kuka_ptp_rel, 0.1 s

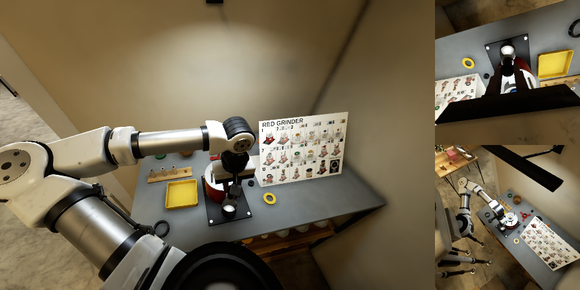R joints -71 105 74 143 69 86 -89, 518 -22 190, 1 0 -100, -26 97 -1, 25. Torso joints 636. Base. Head 4 44. Camera 252 5 632, 72 5 -69, 6 -100 0

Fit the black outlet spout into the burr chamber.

PTP_REL {A1 0.08, A2 -0.14, A3 0.61, A4 0.17, A5 0.57, A6 -0.28, A7 -0.11}
GRIP(15.9)
